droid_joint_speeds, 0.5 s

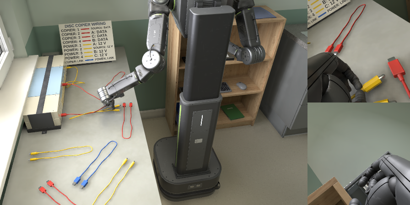R joints -44 7 -6 129 -54 22 42, 336 -104 1048, 83 27 -49, 37 40 84, 12, tips 14 22 90, 14 57 91, 5 36 62, -8 33 56, -18 33 50. L joints -47 7 62 69 95 -66 -90, -35 485 808, 3 -20 -98, -99 -15 0, 0, tips 14 -32 90, 16 -45 92, 6 -37 59, -8 -34 52, -18 -33 47. Torso joints 895. Base. Camera -1256 499 1783, 77 -16 -62, -19 -98 1

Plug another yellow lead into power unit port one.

[0.00, 0.00, 0.00, 0.00, 0.00, 0.00, 0.00, 0.84, 0.000, 0.000, 0.000, 0.000, 0.000, 0.000, 0.000, 0.000, 0.000, 0.000, 0.000, 0.000, 0.000, 0.000, 0.000, -0.09, -0.05, 0.02, 0.19, 0.00, -0.02, 0.12, 1.00, -0.001, -0.001, 0.000, -0.001, 0.000, 0.000, 0.000, 0.000, -0.005, 0.000, 0.000, -0.004, 0.000, -0.002, -0.004, 0.000, 0.000, 0.000, 0.000]
